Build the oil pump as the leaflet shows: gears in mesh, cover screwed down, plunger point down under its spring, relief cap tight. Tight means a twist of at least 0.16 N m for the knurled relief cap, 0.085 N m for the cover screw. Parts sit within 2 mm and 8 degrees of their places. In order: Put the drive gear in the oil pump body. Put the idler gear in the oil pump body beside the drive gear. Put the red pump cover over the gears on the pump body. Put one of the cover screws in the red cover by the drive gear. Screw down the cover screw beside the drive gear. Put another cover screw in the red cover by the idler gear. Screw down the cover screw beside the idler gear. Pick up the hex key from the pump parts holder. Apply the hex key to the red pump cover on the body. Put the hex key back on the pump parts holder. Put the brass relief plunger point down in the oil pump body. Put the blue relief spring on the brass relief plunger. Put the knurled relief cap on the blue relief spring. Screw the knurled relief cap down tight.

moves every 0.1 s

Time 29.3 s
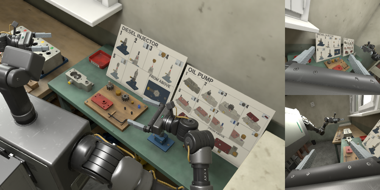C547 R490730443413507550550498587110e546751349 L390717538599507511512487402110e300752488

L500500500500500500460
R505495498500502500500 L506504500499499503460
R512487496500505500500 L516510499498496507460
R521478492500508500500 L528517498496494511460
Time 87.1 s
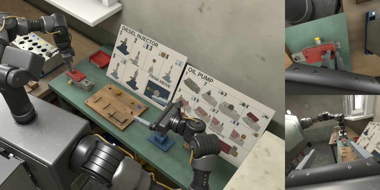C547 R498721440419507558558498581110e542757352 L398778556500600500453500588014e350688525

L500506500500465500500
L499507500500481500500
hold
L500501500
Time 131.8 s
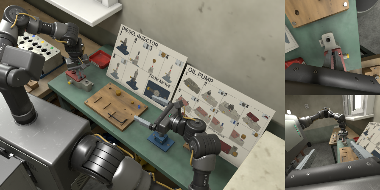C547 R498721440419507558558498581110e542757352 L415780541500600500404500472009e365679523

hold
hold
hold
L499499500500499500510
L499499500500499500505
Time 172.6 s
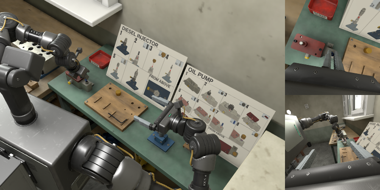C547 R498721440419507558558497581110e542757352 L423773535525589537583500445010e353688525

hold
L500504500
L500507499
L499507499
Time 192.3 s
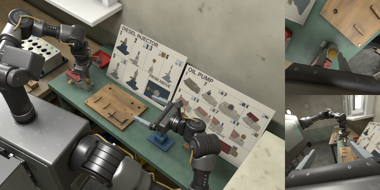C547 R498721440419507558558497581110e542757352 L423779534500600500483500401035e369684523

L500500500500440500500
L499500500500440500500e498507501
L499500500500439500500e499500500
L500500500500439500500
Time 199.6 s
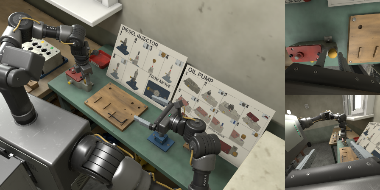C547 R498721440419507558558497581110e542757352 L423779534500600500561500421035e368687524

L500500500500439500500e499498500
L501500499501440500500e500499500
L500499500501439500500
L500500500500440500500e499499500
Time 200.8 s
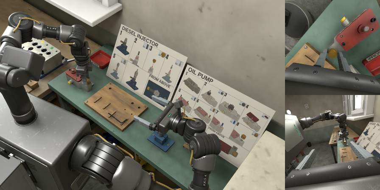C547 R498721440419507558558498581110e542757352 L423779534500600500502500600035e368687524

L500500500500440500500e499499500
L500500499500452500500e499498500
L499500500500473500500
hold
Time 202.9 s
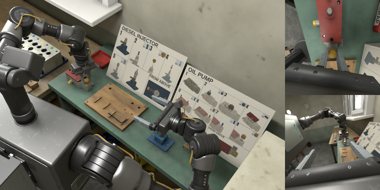C547 R498721440419507558558497581110e542757352 L423779534500600500589500545027e371679522

L500500500500558500500e500500500
L500500500501558500500
L500499500500557500500e498503501
L500499500500558500500
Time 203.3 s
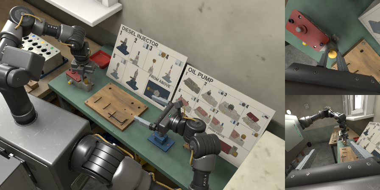C547 R498721440419507558558498581110e542757352 L423779534500600500595500469027e371679522

L500499500500557500500e498502501
L500499500500558500500
L500499500500558500500e500500500
L500499500500558500500
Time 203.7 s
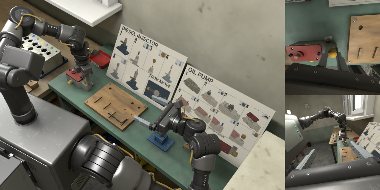C547 R498721440419507558558498581110e542757352 L423780534500600500545500411027e371679522

L500499500500558500500e499500500
L500499500500557500500e498502501
L500499500500557500500
L500499500500558500500e500500500
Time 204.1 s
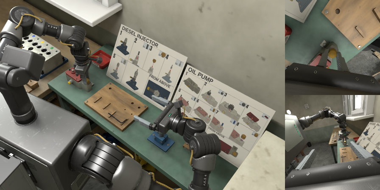C547 R498721440419507558558497581110e542757352 L423780534500600500470500405027e371679522

L500499500500558500500
L500499500500558500500e498503501
L500499500500558500500
L500499500500558500500
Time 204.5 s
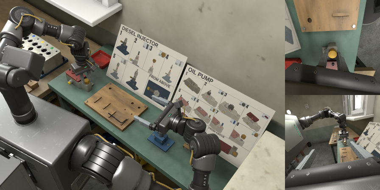C547 R498721440419507558558497581110e542757352 L423780534500600500411500454027e371679522

L500499500500546500500
L500499500500525500500
hold
hold
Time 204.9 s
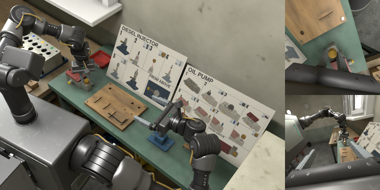C547 R498721440419507558558498581110e542757352 L423780534500600500401500484027e372677521

hold
L500499500500500500510
L500499500500500500508
hold
hold
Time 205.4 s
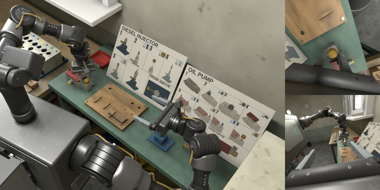C547 R498721440419507558558497581110e542757352 L423779534500600500401500484036e372677521

L500500500500499500500
L500500500500492500500
L500501499500482500500
L499501499500465500500
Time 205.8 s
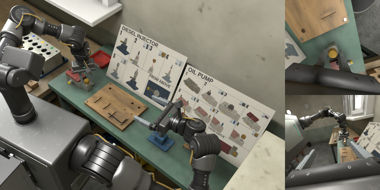C547 R498721440419507558558497581110e542757352 L423779534500600500404500474035e372678522

L499501500500451500500
L500500500500442500500
L500500500500440500500
L500500500500439500500
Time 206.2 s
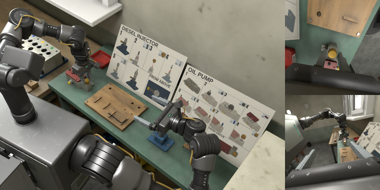C547 R498721440419507558558497581110e542757352 L423780534500600500445500417035e370682523

L500500500500439500500e496509502
L500500500500439500500
L500500500500440500500
L499500500500439500500e496510502
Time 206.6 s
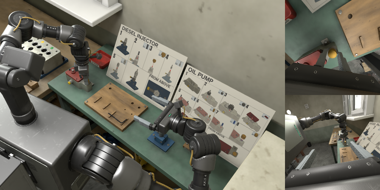C547 R498721440419507558558498581110e542757352 L423780534500600500514500401035e368687524

L499500500500439500500e500500500
L500500500500440500500
L500500499500439500500e503498499
L500500500500439500500
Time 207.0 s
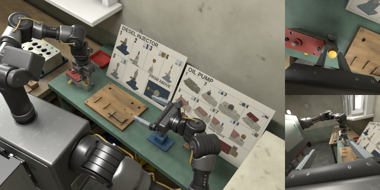C547 R498721440419507558558498581110e542757352 L423780534500600500587500452035e368687524

L500500500500439500500e500499500
L500500500500439500500e501499500
L500500500500440500500
L500500500500439500500e500500500
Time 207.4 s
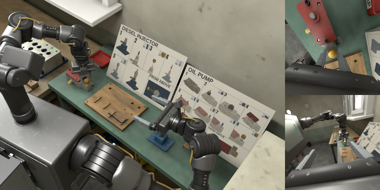C547 R498721440419507558558497581110e542757352 L423780534500600500595500531035e368688524

L500500500500439500500
L500499500500439500500e502495499
L499500499500439500500
L500499500500439500500e502495499
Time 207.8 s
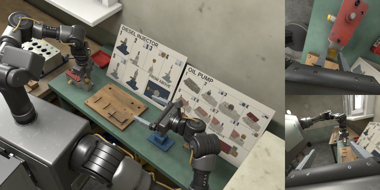C547 R498721440419507558558498581110e542757352 L423780534500600500542500591035e368687524

L500500500500440500500e500499500
L500500500500439500500e500499500
L500500500500443500500e500499500
L499500500500462500500
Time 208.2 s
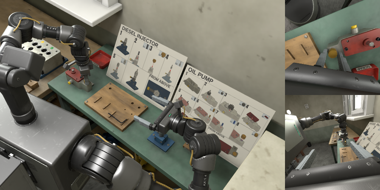C547 R498721440419507558558497581110e542757352 L423780534500600500463500593035e368687524

hold
hold
L500500500500500500465
hold
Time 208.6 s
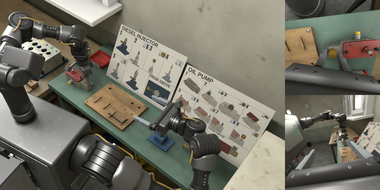C547 R498721440419507558558497581110e542757352 L423780534500600500450499587035e368687524

hold
hold
L500500500500504500500
L500500500500522500500
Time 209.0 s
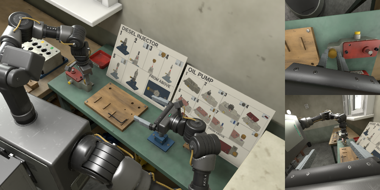C547 R498721440419507558558497581110e542757352 L423780534499600500451499587027e368687524

L500500500500543500500e503490498
L500500500500556500500
L500500500500559500500
L500500500500560500500e505488497
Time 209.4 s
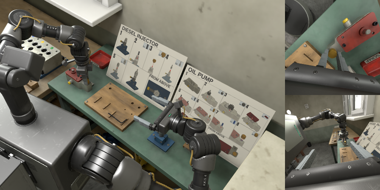C547 R498721440419507558558498581110e542757352 L423780534500600500515500599027e369683523

L500499500500560500500
L500499500500559500500
L500499500500559501500e503497499
L500499499500559501500
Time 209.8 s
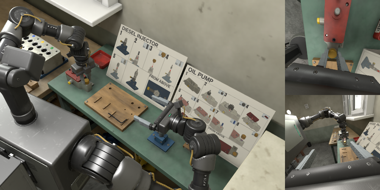C547 R498721440419507558558498581110e542757352 L423780534500600500575500566027e371680522

L500499499500559500500e501500500
L500499499500559500500
L500499499500559500500e501501500
L500499499500559500500
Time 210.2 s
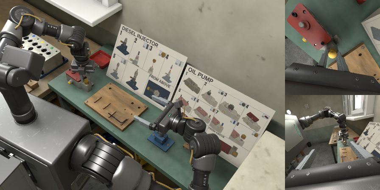C547 R498721440419507558558497581110e542757352 L423780534500600500600500492027e371679522

L500499499500559500500e500501500
L500499499500560501500e501500500
L500499499500560500500e499503501
L500499500500560500500
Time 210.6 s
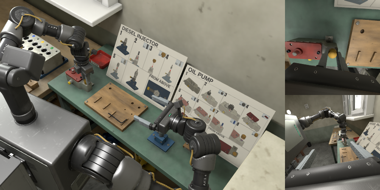C547 R498721440419507558558497581110e542757352 L423780534500600500555500417027e371679522

L500499500500559500500e502498499
L500499500500559500500e500500500
L500499500500559500500e499500500
L500499500500559500500e499500500
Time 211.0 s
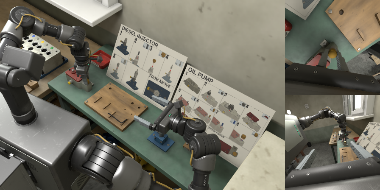C547 R498721440419507558558498581110e542757352 L423780534500600500479500402027e371679522

L500499500500560500500e499500500
L500499500500560500500e498502501
L499499500500557500500
L500499500501538500500
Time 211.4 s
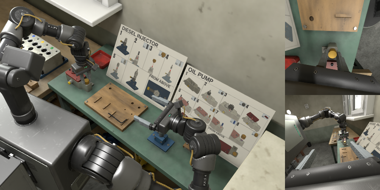C547 R498721440419507558558497581110e542757352 L423780534500600500416500446027e371679522

hold
L500499499500504500500
hold
hold
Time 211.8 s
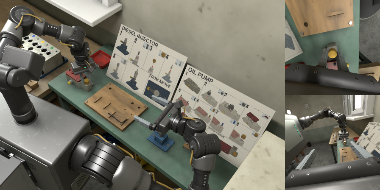C547 R498721440419507558558498581110e542757352 L423780534500600500409500458027e371679522

L500499500500515500500
L500499500500528500500
L500499500500524500500
L500500500500511500500
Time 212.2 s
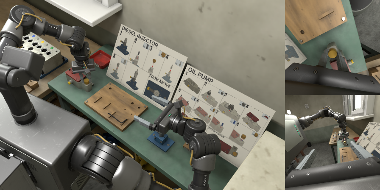C547 R498721440419507558558497581110e542757352 L423780534500600500401500483027e372677521

hold
hold
L500500500500500500510
L500500500500500500509
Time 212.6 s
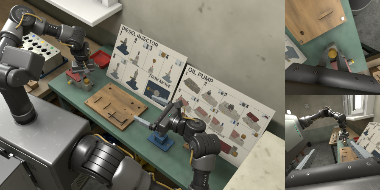C547 R498721440419507558558497581110e542757352 L423780534500600500401500484027e372677521

hold
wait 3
L499488499
L499476498500498500540
L497466495500487500540
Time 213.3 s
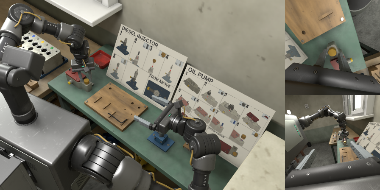C547 R498721440419507558558498581110e542757352 L423776534500600500401500483037e371674521

L494464491500473500540
L491461487500460500529
L489459484500453500500
L488460483500452500500
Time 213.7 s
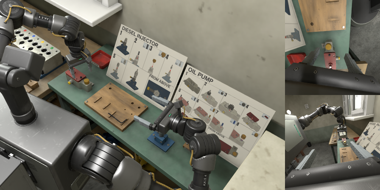C547 R498721440419507558558498581110e542757352 L420761529500600500420500440080e364667519

L489462484499454500500
L491469487499462500500
L494478490499473500500e492486494
L497489495500486501500e497491496
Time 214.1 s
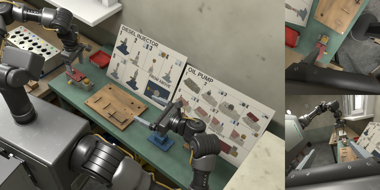C547 R498721440419507558558497581110e542757352 L416748524500600500460500408080e358661518

hold
L500500500500499500500
hold
hold
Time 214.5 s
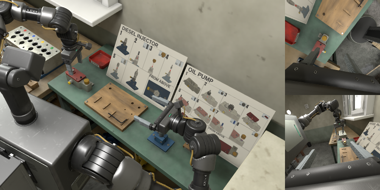C547 R498721440419507558558498581110e542757352 L416747524500600500465500406080e358660517

hold
hold
hold
hold
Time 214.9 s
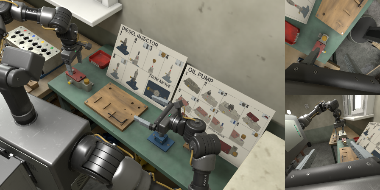C547 R498721440419507558558497581110e542757352 L416747524500600500465500406080e358660517

hold
hold
hold
hold
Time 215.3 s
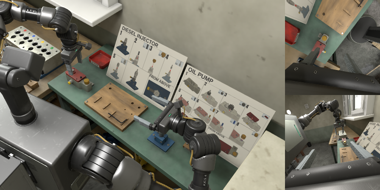C547 R498721440419507558558497581110e542757352 L416747524500600500465500407080e358660517

done
